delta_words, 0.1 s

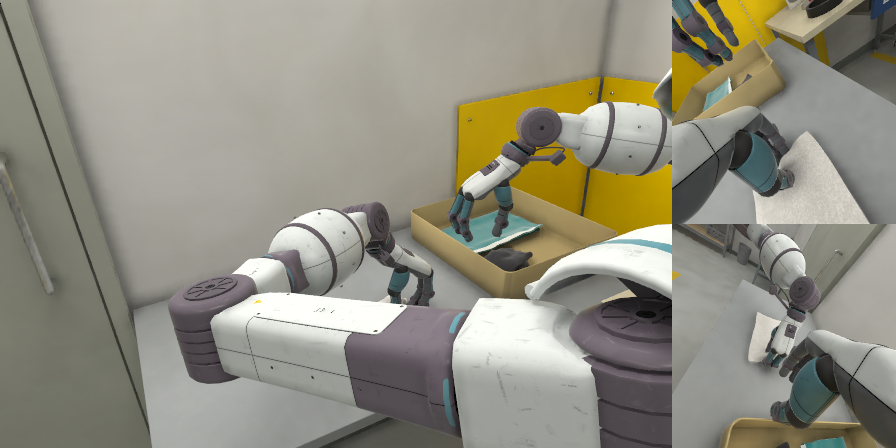R 286 522 983, -1 100 -1, -100 -1 -8, 46, tips 22 25 153, 30 91 155, 6 91 155. L 109 681 931, -11 99 -5, -90 -13 -42, 20, tips 22 -38 153, 29 -85 155, 6 -72 155. Base. Camera 704, -4 44 90, 100 8 0

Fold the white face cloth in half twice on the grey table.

R left 1 away 1 close 1t500500500m500501500 L left 6 down 5 near 2 tipleft 1 close 8t500496500i500505500m500504500 B500500500
